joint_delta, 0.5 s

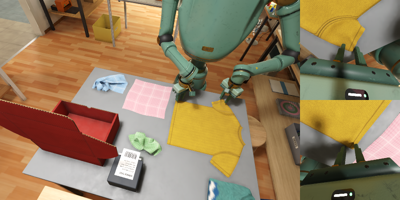R joints 4 3 -34 96 143 118 129, 314 -80 37, 1 -1 -100, 71 -70 1, 27. L joints 13 41 -61 115 58 -100 47, 245 183 40, 1 0 -100, -71 -70 -1, 29. Torso joints 448. Base. Camera 959 -156 784, -61 -9 -79, -23 97 6

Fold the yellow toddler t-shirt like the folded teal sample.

R514521478502526499327497 L529522462506507526312497 B500500500
